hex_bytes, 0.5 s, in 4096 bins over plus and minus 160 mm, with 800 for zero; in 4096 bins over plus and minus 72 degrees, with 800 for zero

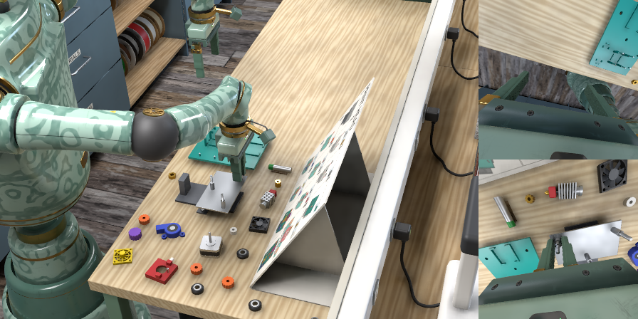R -64 1008 1249, 0 100 0, -34 0 -94, 15. L -139 904 1590, 1 100 0, -29 0 -96, 110. Base. Camera 1055, -4 61 79, 100 6 0

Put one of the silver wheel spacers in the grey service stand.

8007FA824800800800E90800800800800800800000800800800
